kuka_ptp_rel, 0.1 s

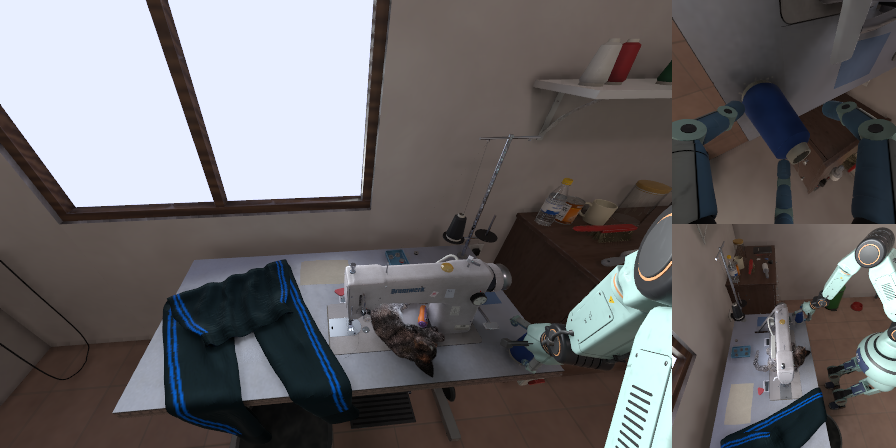R joints 42 32 123 160 18 -159, 379 -370 83, 44 -37 -82, 63 -52 57, 98, tips 0 -57 147, 49 28 147, -49 28 147. Torso joints 249. Base. Camera 61 203 754, 80 -6 -59, -8 -100 0

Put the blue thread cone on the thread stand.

GRIP(87.7)
SET_thumb({thumb_x 0.0, thumb_y 1.2, thumb_z 0.0})
